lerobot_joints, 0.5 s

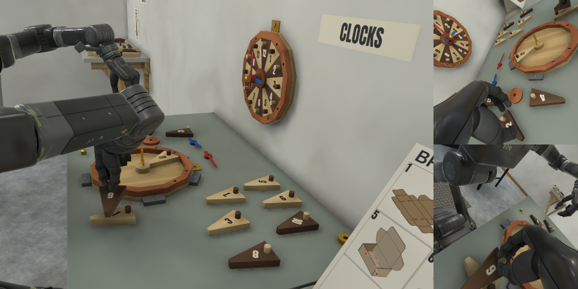R joints 122 77 -120 117 132 -71 -78, 325 -262 77, 1 6 -100, -30 95 5, 4, tips 16 36 124, 24 55 125, 7 56 125, -10 42 57, -22 40 51. L joints 99 69 -85 123 93 -60 5, 415 197 122, 0 0 -100, -64 77 0, 33, tips 15 -23 125, 24 -71 125, 6 -70 125, -10 -40 66, -21 -39 59. Torso joints 248. Base. Camera 276 -943 455, 36 85 -39, 93 -36 5
{"right_j1.pos": 121.6, "right_j2.pos": 77.0, "right_j3.pos": -119.9, "right_j4.pos": 116.9, "right_j5.pos": 132.5, "right_j6.pos": -70.9, "right_j7.pos": -78.4, "right_grip.pos": 4, "right_thumb_x.pos": 15.6, "right_thumb_y.pos": 36.3, "right_thumb_z.pos": 124.2, "right_index_x.pos": 24.2, "right_index_y.pos": 54.8, "right_index_z.pos": 125.3, "right_middle_x.pos": 6.6, "right_middle_y.pos": 56.1, "right_middle_z.pos": 125.5, "right_ring_x.pos": -10.2, "right_ring_y.pos": 41.5, "right_ring_z.pos": 56.6, "right_little_x.pos": -21.5, "right_little_y.pos": 40.5, "right_little_z.pos": 51.3, "left_j1.pos": 99.2, "left_j2.pos": 68.6, "left_j3.pos": -84.6, "left_j4.pos": 122.9, "left_j5.pos": 93.4, "left_j6.pos": -60.3, "left_j7.pos": 5.4, "left_grip.pos": 34, "left_thumb_x.pos": 15.2, "left_thumb_y.pos": -23.1, "left_thumb_z.pos": 124.7, "left_index_x.pos": 23.9, "left_index_y.pos": -71.0, "left_index_z.pos": 125.4, "left_middle_x.pos": 6.3, "left_middle_y.pos": -70.4, "left_middle_z.pos": 125.0, "left_ring_x.pos": -9.7, "left_ring_y.pos": -40.3, "left_ring_z.pos": 66.3, "left_little_x.pos": -21.1, "left_little_y.pos": -38.7, "left_little_z.pos": 59.4, "t1.pos": 247.7, "forward.pos": 0.0, "left.pos": 0.0, "turn_left.pos": 0.0}

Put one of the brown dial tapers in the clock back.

{"right_j1.pos": 114.3, "right_j2.pos": 46.8, "right_j3.pos": -115.7, "right_j4.pos": 108.5, "right_j5.pos": 141.1, "right_j6.pos": -85.6, "right_j7.pos": -111.3, "right_grip.pos": 0, "right_thumb_x.pos": 16.2, "right_thumb_y.pos": 45.1, "right_thumb_z.pos": 122.0, "right_index_x.pos": 23.0, "right_index_y.pos": 50.3, "right_index_z.pos": 123.6, "right_middle_x.pos": 6.3, "right_middle_y.pos": 51.7, "right_middle_z.pos": 123.5, "right_ring_x.pos": -10.4, "right_ring_y.pos": 42.7, "right_ring_z.pos": 55.9, "right_little_x.pos": -21.6, "right_little_y.pos": 41.7, "right_little_z.pos": 51.2, "left_j1.pos": 99.2, "left_j2.pos": 68.7, "left_j3.pos": -84.5, "left_j4.pos": 122.9, "left_j5.pos": 93.6, "left_j6.pos": -60.4, "left_j7.pos": 5.4, "left_grip.pos": 34, "left_thumb_x.pos": 15.0, "left_thumb_y.pos": -23.2, "left_thumb_z.pos": 124.7, "left_index_x.pos": 23.8, "left_index_y.pos": -71.2, "left_index_z.pos": 125.5, "left_middle_x.pos": 6.3, "left_middle_y.pos": -70.4, "left_middle_z.pos": 125.0, "left_ring_x.pos": -9.8, "left_ring_y.pos": -40.2, "left_ring_z.pos": 65.6, "left_little_x.pos": -20.8, "left_little_y.pos": -38.6, "left_little_z.pos": 59.3, "t1.pos": 247.1, "forward.pos": 0.0, "left.pos": 0.0, "turn_left.pos": 0.0}
